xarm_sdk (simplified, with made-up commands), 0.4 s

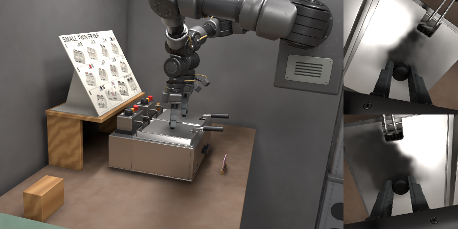R 509 -108 965, 0 0 -100, -21 98 0, 25. L 485 65 966, 0 0 -100, -43 90 0, 25. Base. Camera 1 1235 1378, 37 -88 -29, -91 -40 6
right.set_servo_cartesian([509.1, -107.6, 965.3, 179.9, 0.1, -167.9])
right.set_gripper_position(196)
left.set_servo_cartesian([484.8, 64.8, 965.8, 180.0, -0.1, -154.3])
left.set_gripper_position(197)
base.move(0.0, 0.0, 0.0)

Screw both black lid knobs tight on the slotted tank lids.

right.set_servo_cartesian([509.4, -107.7, 965.1, 179.9, 0.0, -167.9])
right.set_gripper_position(312)
left.set_servo_cartesian([484.2, 64.1, 965.6, 179.9, -0.1, -154.5])
left.set_gripper_position(166)
base.move(0.1, 0.0, 0.0)
